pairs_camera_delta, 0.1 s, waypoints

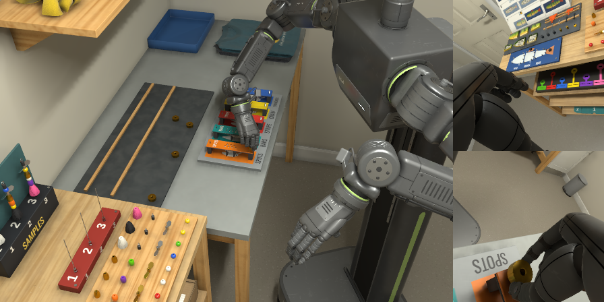R 80 -18 1623, 2 75 67, 40 61 -69, 11, tips 12 22 104, 13 53 105, 5 36 61, -8 34 54, -18 33 49. L 163 171 936, 2 74 67, 91 -29 29, 81, tips 13 10 103, 18 -89 104, 3 -90 105, -11 -90 102, -24 -88 86. Base. Camera 1963, -2 -74 -67

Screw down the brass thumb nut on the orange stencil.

R: position x=+0 y=+0 z=+1 rotation rx=+0.6 ry=+20.1 rz=+18.1 grip=-11 thumb thumb_x=+3 thumb_y=+15 thumb_z=-4 index index_x=+1 index_y=-13 index_z=-4 middle middle_x=+0 middle_y=+0 middle_z=-3 ring ring_x=+0 ring_y=+0 ring_z=-2 little little_x=+1 little_y=+0 little_z=-2 | L: position x=+0 y=-1 z=+0 | base forward=+0 left=+0 turn_left=+0.0
